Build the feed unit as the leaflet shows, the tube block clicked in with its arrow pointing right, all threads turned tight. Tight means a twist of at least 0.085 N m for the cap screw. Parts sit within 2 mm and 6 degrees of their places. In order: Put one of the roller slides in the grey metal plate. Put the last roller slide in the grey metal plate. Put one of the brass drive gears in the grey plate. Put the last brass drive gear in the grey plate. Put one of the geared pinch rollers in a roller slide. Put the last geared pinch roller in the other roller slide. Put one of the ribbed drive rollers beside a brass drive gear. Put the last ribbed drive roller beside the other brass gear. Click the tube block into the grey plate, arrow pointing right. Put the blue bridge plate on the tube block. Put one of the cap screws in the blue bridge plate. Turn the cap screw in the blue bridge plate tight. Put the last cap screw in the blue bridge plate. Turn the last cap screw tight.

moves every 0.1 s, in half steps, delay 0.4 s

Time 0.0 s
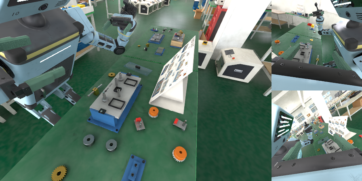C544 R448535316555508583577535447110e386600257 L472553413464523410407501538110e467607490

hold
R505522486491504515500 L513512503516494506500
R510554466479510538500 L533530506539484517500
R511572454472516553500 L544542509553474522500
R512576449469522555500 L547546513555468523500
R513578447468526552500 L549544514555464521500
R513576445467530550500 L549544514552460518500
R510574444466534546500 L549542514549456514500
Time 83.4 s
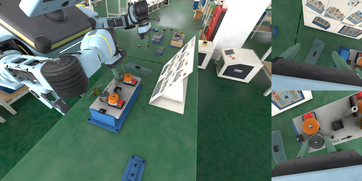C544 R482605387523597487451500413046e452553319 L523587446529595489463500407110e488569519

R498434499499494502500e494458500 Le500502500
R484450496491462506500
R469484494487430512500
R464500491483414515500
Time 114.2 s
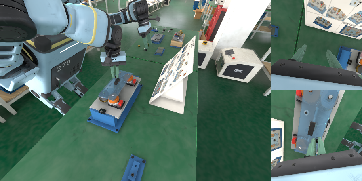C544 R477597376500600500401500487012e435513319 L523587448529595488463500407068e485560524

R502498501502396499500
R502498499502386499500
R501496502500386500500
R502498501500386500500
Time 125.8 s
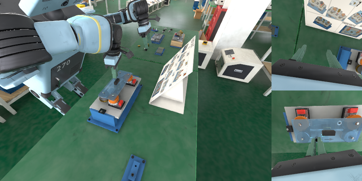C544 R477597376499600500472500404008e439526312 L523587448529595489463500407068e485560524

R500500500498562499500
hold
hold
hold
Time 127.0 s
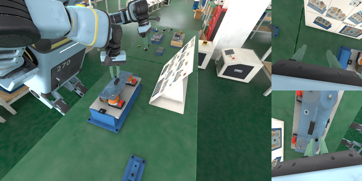C544 R477596376500600500401500487018e436516317 L523587448529595489463500407068e485560524

R500502500500386500500
R501502502500386500500
R500502500500384500500e508526490
R500502500502386499500
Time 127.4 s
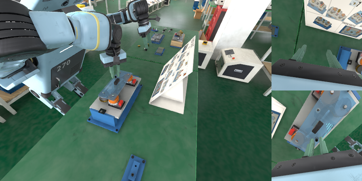C544 R477597376500600500419500441018e438522313 L523587448529595489463500407068e485560524

R500500500502386499500
R500500500500388500500
R500500500500386500500e507524494
R500500500500384500500
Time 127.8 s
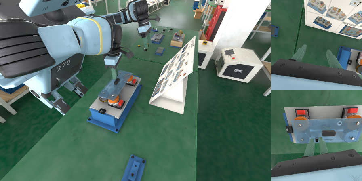C544 R477597376500600500493500400018e441529310 L523587448529595489463500407068e485560524

R500500500500386500500
R500500500500388500500e506520498
R500500500502386501500
R500500500502386499500
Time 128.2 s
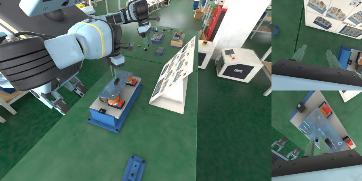C544 R477597376500600500572500431018e442536309 L523587448529595488463500407068e485560524

R502500499500386500500e504514499
R500500500500390500500e503504503
R500500500500394500500e502506501
R500500500500392500500
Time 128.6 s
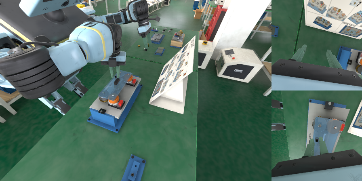C544 R477597376499600500599501510018e443541307 L523587448529595488463500407068e485560524

R500500500500388500500e504516499
R500500500500386500500
R500500500500386500500
R501500502500386500500e504516501
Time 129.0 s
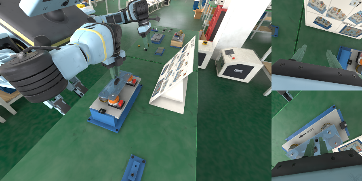C544 R477597376500600500559500580018e444543307 L523587448529595488463500407068e485560524

R500500500500390500500
R500500500500428500500
R500502500500474500482
hold
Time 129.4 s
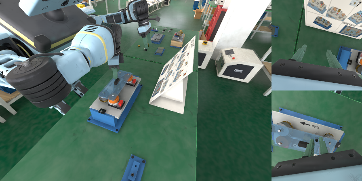C544 R477597376499600500477500597018e445548307 L523587448529595489463500407068e485560524

hold
hold
R500500500500506500500
R500500500500544500500e496486499
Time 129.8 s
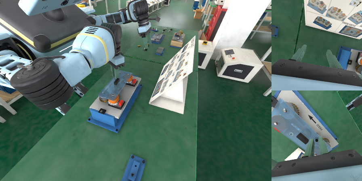C544 R477597376499600500439500579011e445550307 L523587448529595489463500407068e484560524

R500500500500588500500
R500500500500608500500
R500500500500614500500
R500500500500614500500e496482501
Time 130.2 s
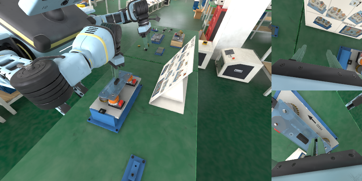C544 R477597376499600500444500583008e445550307 L523587448529595489463500407068e484560524

R501500502500616500500
R501500502500614500500e495474503
R501500502500614500500
R501500502500616500500
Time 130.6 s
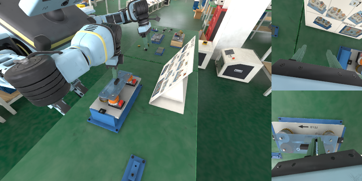C544 R477597376500600500522500598008e445546307 L523587448529595489463500407068e485560524

R501500502500614500500
R501500502500614500500e496476507
R501500502500614500500
R501500504500616500500
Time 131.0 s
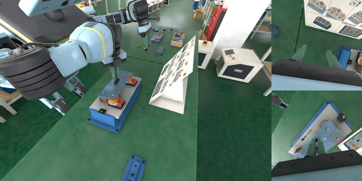C544 R477597376499600500589501546008e444541307 L523587448529595489463500407068e485560524

R501500504499616498500e494472510
R501500504499612498500
R501500502500614500500
R501500502500616500500e492472510
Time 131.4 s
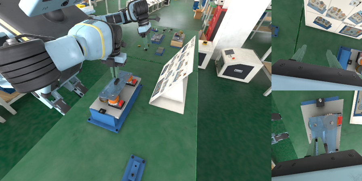C544 R477597376499600500592501461008e442537308 L523587448529595489463500407068e485560524

R501500502498614501500
R501500502498614501500
R501500502498614501500e490464515
R501500502498616499500
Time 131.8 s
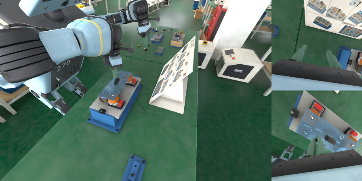C544 R477597376499600500530500405008e441531309 L523587448529595489463500407068e485560524

R501500502498614499500
R500500500500616500500
R500500500500610500500e487466522
R500500500498570501500
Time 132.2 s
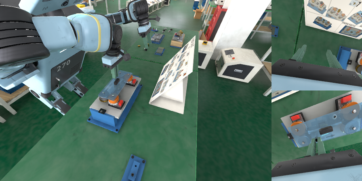C544 R477597376499600500446500416008e439524312 L523587448529595489463500407068e485560524

R500500500498526501500
hold
hold
R500500500500500500510
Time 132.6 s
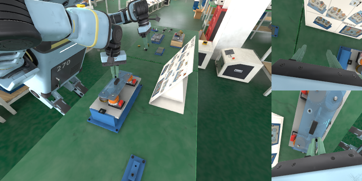C544 R477597376500600500402500482008e436517316 L523587448529595489463500407068e485560524

hold
hold
hold
R500500500500494500500
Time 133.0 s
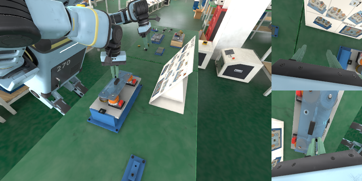C544 R477597376500600500401500487009e436516317 L523587448529595489463500407068e485560524

R500500500500456500500e515538478
R500500500502410499500
R501502498502390501500
R500500500500388500500
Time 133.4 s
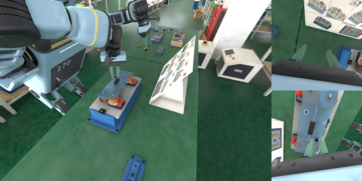C544 R477597376499600500401499486018e436516317 L523587448529595489463500407068e485560524

R500500500500386500500e509528487
R500502500502384499500
R500502500502384499500
R500502500500386500500e506524492
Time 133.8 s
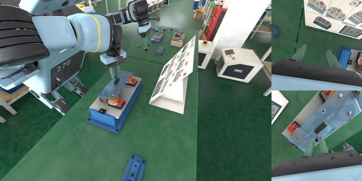C544 R477597376499600500430499429018e439524312 L523587448529595489463500407068e485560524

R500500500500386500500
R500500500500386500500
R502500499502386499500
R500500500502386499500e505522495
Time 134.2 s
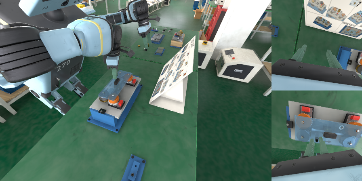C544 R477597376499600500510500401018e441531310 L523587448529595489463500407068e485560524

R500500500500388500500
R501500502500386500500
R500500500500386500500e506520500
R500500500500384500500
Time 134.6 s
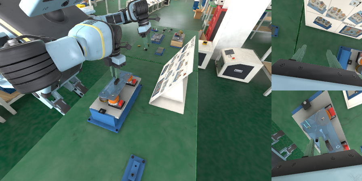C544 R477597376500600500583501444018e443537308 L523587448529595488463500407068e485560524

R500500500500390500500e502508499
R500500500500394500500e500500500
R500500500500392500500
R500500500501388502500
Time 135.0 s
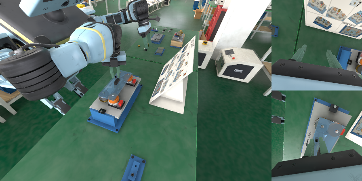C544 R477597376500600500596500527018e444542307 L523587448529595489463500407068e485560524

R502500499500386500500e504516501
R500500500500386500500
R498500501500386500500
R500500500500386500500e504516501
